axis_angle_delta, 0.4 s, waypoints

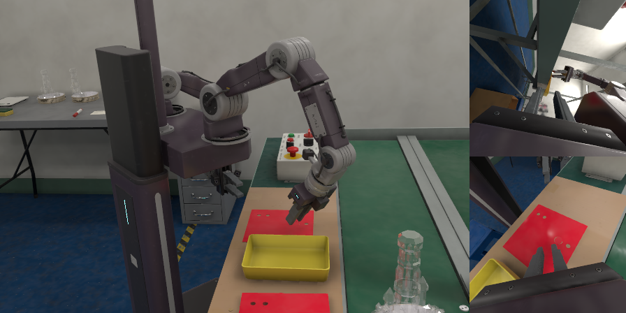R 105 -425 46, 0 57 -82, 100 0 0, 20. L 156 -90 3, -18 -98 0, 0 0 100, 29. Camera -670 -1304 661, 53 78 -35, 81 -58 -6

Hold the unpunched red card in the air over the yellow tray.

right position: 0.0 0.0 -1.1
left position: -0.2 -0.8 -0.2; rotation: 0.57 0.37 0.74 0.3
